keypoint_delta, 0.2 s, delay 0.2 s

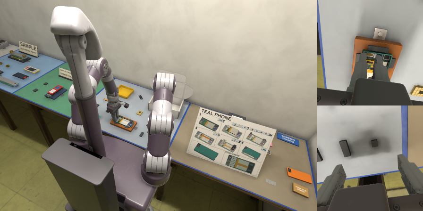R 66 941 757, 0 100 0, 92 0 -40, 94. L -222 956 924, 1 100 0, 42 -1 91, 14. Base. Camera 1008, 5 67 74, 100 -8 0

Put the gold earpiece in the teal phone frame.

R500500500500500500500500500 L499502500496501495501501503 B500500500
